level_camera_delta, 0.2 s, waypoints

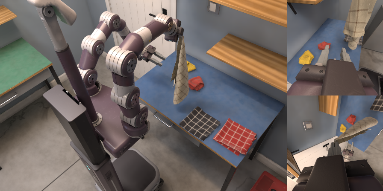R 109 718 983, 36 72 59, -25 69 -68, 1. L 23 1029 1149, 82 46 -34, -47 21 -86, 40. Base. Camera 2066, -7 76 65, 100 9 0

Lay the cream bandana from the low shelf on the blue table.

R500500500500500500499 L489503464478518497500 B500500500
